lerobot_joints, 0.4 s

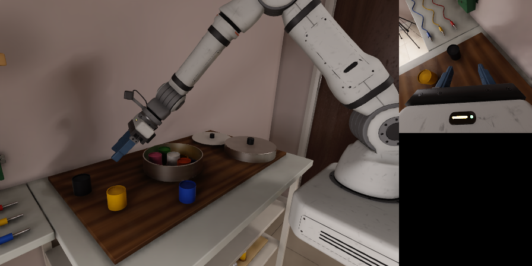R joints -32 38 103 -88 -25 -118, 576 436 103, 27 66 -70, 93 -38 -1, 60. Torso joints 463. Camera -18 668 357, 70 -65 -30, -67 -74 4
{"j1.pos": -32.4, "j2.pos": 38.3, "j3.pos": 102.8, "j4.pos": -88.3, "j5.pos": -24.6, "j6.pos": -118.1, "grip.pos": 54, "t1.pos": 463.2}

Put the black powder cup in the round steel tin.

{"j1.pos": -39.0, "j2.pos": 43.7, "j3.pos": 92.0, "j4.pos": -98.3, "j5.pos": -21.6, "j6.pos": -103.3, "grip.pos": 54, "t1.pos": 463.3}
